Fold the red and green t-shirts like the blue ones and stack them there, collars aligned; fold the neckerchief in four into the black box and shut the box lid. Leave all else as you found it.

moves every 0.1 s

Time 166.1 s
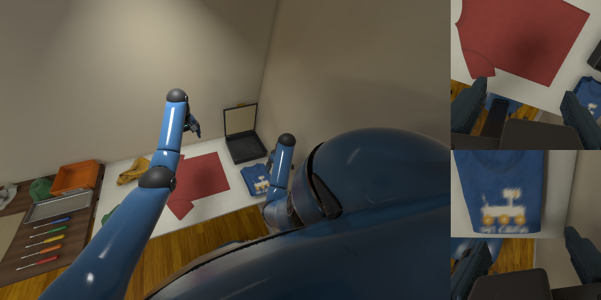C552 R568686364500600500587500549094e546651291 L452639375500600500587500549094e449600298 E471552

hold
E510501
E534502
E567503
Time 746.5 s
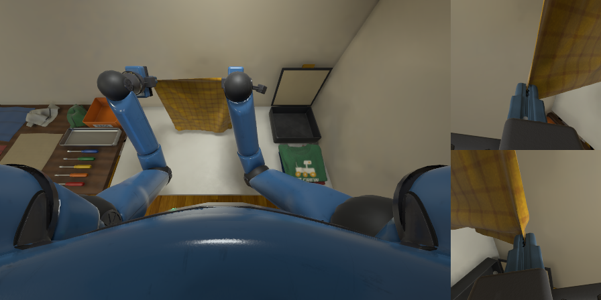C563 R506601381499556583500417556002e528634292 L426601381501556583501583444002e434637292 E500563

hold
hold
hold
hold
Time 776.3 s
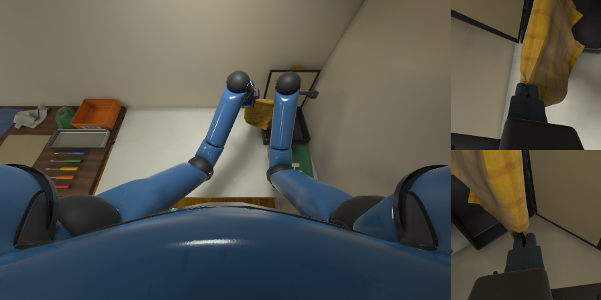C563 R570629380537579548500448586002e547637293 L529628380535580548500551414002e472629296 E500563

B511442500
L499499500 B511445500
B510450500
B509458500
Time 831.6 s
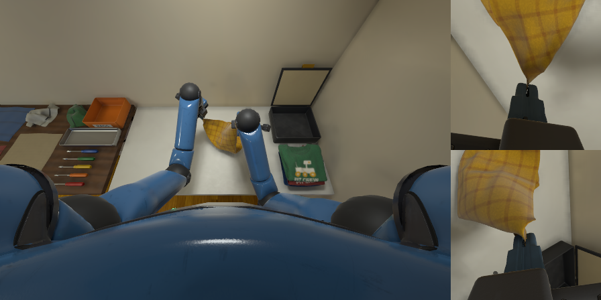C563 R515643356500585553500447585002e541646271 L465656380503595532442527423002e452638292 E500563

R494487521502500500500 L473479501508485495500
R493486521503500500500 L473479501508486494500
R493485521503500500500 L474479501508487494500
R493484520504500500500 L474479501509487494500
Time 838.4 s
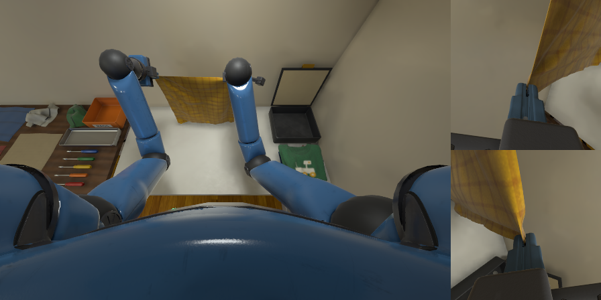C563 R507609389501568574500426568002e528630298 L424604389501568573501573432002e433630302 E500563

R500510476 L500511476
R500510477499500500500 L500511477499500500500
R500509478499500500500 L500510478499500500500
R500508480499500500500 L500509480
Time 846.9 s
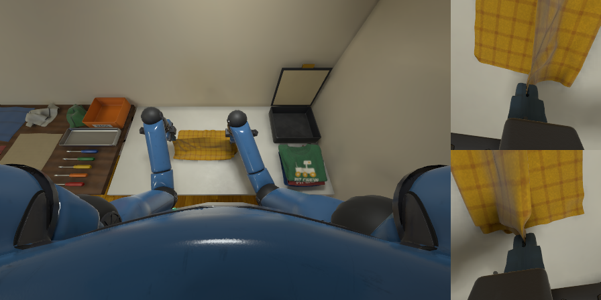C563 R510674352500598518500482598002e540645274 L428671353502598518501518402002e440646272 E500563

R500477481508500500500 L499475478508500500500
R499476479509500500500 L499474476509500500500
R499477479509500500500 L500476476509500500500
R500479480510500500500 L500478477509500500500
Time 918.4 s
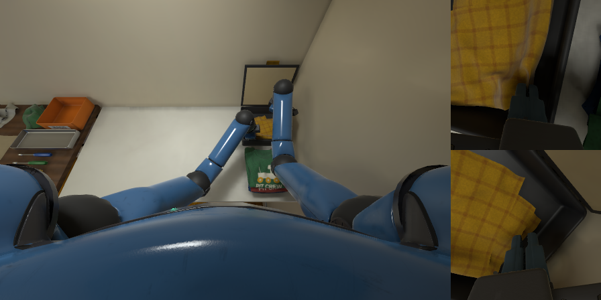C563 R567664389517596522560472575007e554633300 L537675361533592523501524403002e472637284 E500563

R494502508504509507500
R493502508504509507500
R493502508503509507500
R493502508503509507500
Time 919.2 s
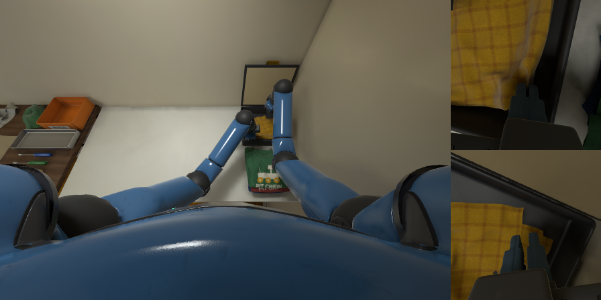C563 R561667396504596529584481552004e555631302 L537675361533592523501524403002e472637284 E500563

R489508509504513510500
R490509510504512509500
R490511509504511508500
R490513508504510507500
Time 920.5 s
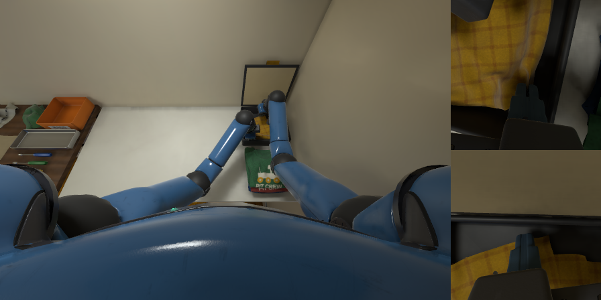C563 R552679404493592540598499521000e554632301 L537675361533592523501524403002e472637284 E500563

hold
hold
R502503500
R504506501
R505507501
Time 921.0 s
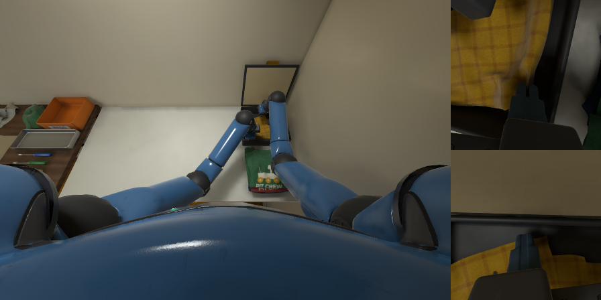C563 R553680404493592539598499521000e554632301 L537675361533592523501524403002e472637284 E500563

R504508501
R502507501
R501506500
R500504500
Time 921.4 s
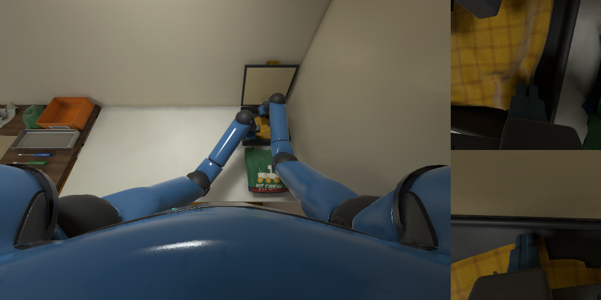C563 R554684404493592539598499521000e555632301 L537675361533592523501524403002e472637284 E500563

R500503500
hold
hold
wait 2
R501502499
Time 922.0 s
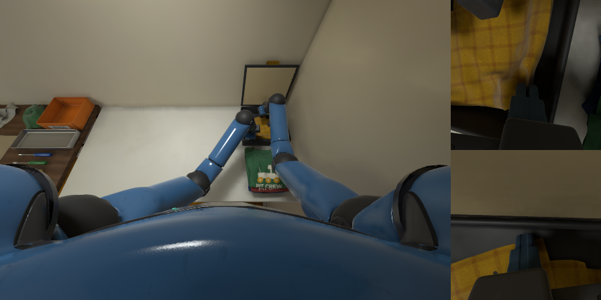C563 R554684404493591540598499521000e555632301 L537675361533592523501524403002e472637284 E500563

R503502499
R506502500
R509502500
R511502499
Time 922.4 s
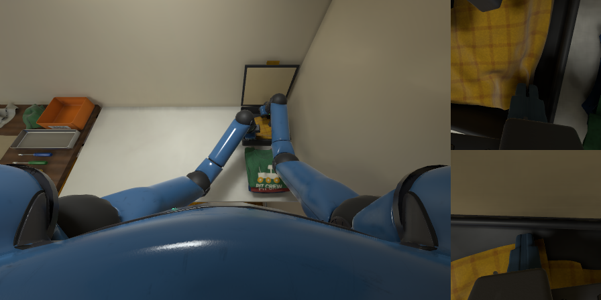C563 R556684404492591540598499521000e556632301 L537675361533592523501524403002e472637284 E500563

R512502499
R512501499
R513501499
R513501499
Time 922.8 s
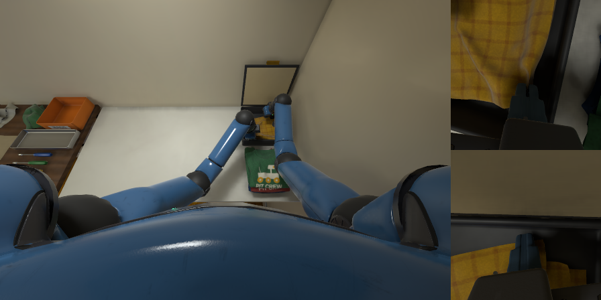C563 R562684404492591540598499521000e558631301 L537675361533592523501524403002e472637284 E500563

R512501500
R511501500
R509501499
R506501499
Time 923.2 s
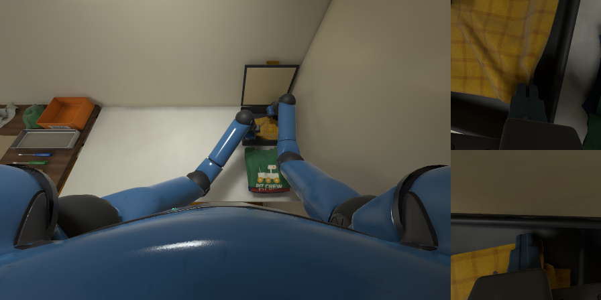C563 R566684404492592540598499521000e560631302 L537675361533592523501524403002e472637284 E500563

R504501500
hold
hold
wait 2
R502501498
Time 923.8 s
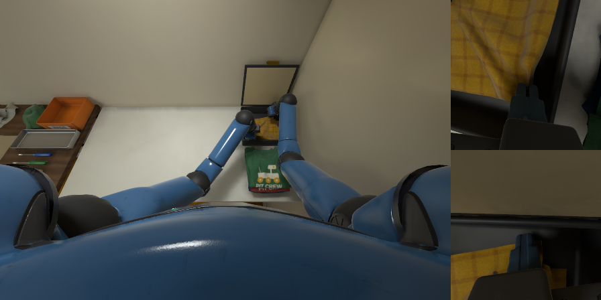C563 R567684404492592540598499521000e560631302 L537675361533592523501524403002e472637284 E500563

R502501496
R503501494
R504501492
R503501493
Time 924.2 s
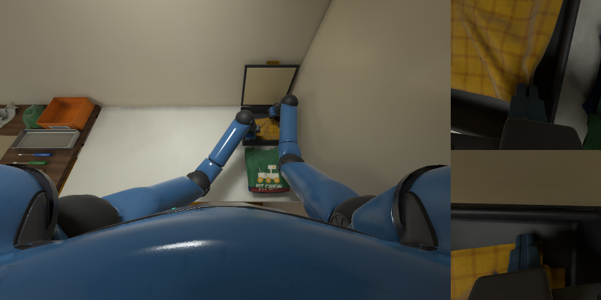C563 R568684402492592540598499521000e561632300 L537675361533592523501524403002e472637284 E500563

R502501495
hold
hold
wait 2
L500500501500500500510
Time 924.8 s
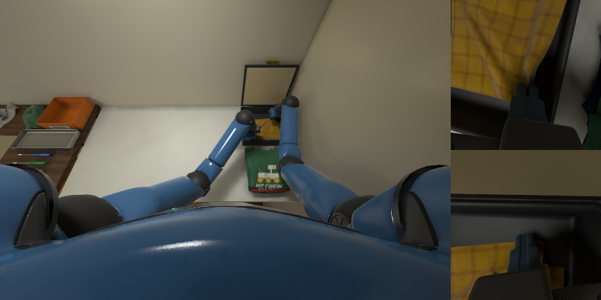C563 R569684401492591540598499521000e561633298 L537675361533592523501524403002e472637284 E500563

hold
L500500502
L500500503500500500516
L500500503
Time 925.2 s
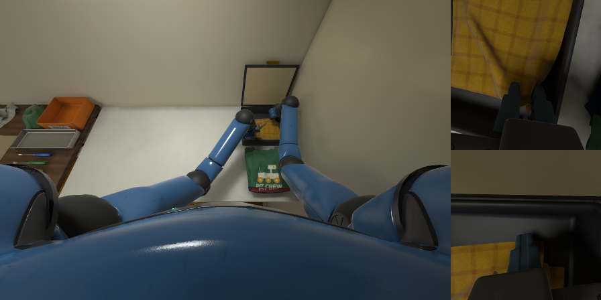C563 R569684401492591540598499521000e561633298 L537675362533592523501524403018e472637285 E500563

L500500502
L500499502
L501498502
L501497501
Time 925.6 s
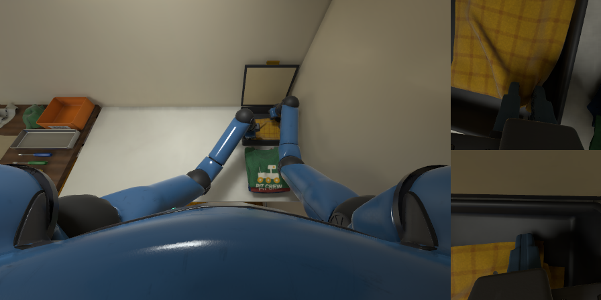C563 R569684401493591540598499521000e561633298 L537675363533592523501524403018e473636286 E500563

L500496501500500500503
L499493501
L499491501
L498488501
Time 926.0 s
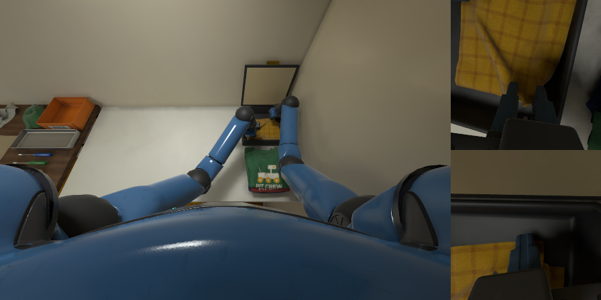C563 R569684401492591540598499521000e561633298 L537672363533592523501524403021e473636286 E500563

L496486501
L496485501
L495485501500500500509
L492484500
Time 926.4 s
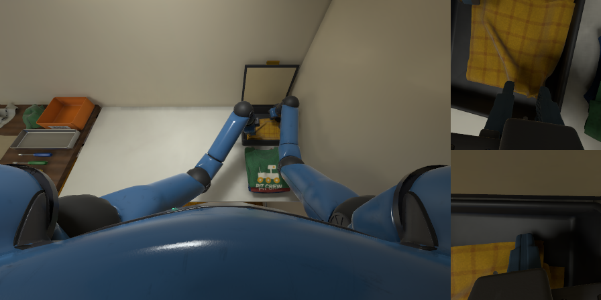C563 R569684401492591540598499521000e561633298 L535665364533592523501524403030e473635287 E500563

L489485499499500500510
L486485498
L484485497500501500510
L481486496
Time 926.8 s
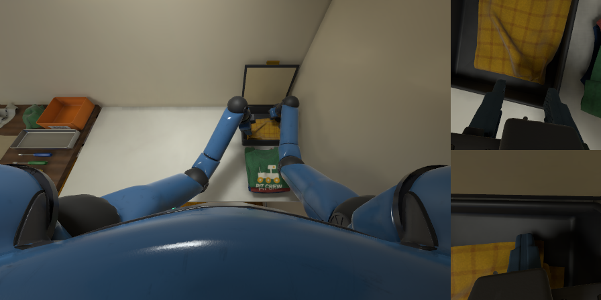C563 R569684401492591540598499521000e561633298 L528658363533592523501524403050e470636287 E500563

L479487496500500500509
L477488495
L474489493501500500508
L470490491502500499500
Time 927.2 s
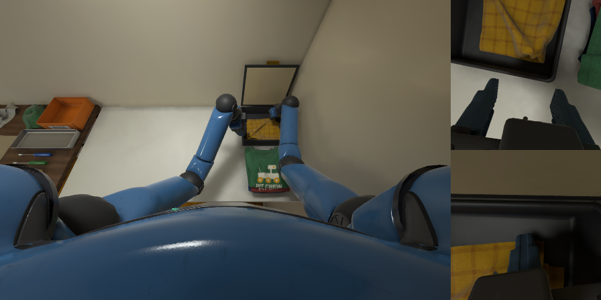C563 R569684401492591540598499521000e561633298 L517653360534591524501525403067e466639285 E500563

L467491489503501498509
L465491489504501498500
L465492489504500498509
L469493489503500498500
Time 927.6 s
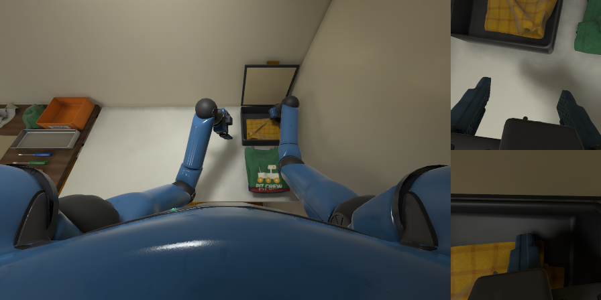C563 R569684401492591540598499521000e561633298 L502649355537588529501531405085e458643278 E500563

L473494490503501498509
L480496493
L488498495501500499500
L495499498
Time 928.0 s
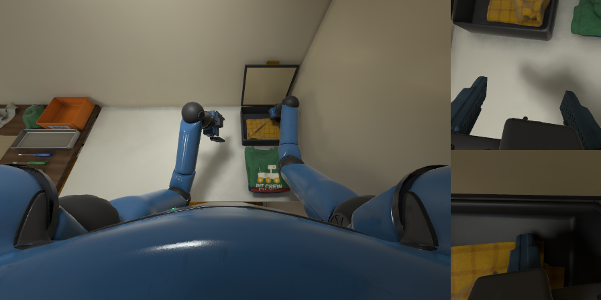C563 R569684401493592540598499521000e561633299 L494647352539587531501533406094e453646273 E500563

L498500500
hold
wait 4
L500500501
hold
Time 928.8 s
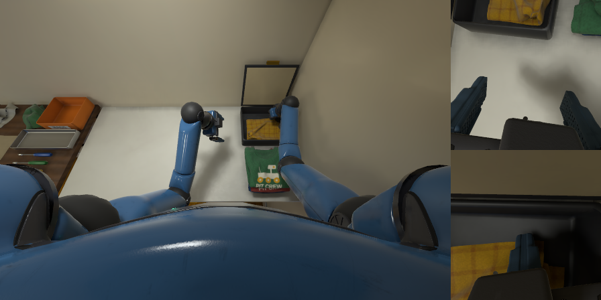C563 R569684401493592540598499521000e561633299 L494647352539587531501533406094e453646273 E500563

hold
hold
R500497499
R499493499
R499489499
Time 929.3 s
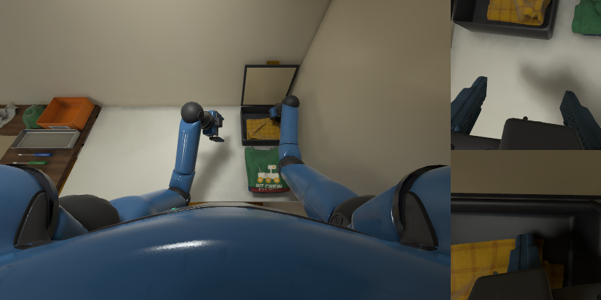C563 R569683400493592539598499521000e561633298 L493647352539587531501533406094e453646273 E500563

R498486498500501500510
R495484494499501500507
R492484490498501499508
R488484484496501499500
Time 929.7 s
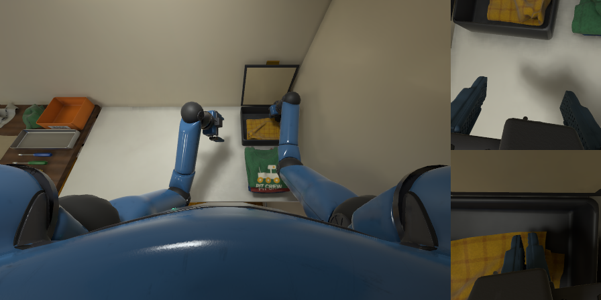C563 R567676398494592538598499519010e559634297 L493647352539587531501533406094e453646273 E500563

R484484479494501499500
R482485477493502499505
R482488477493502500509
R481491477493502499500
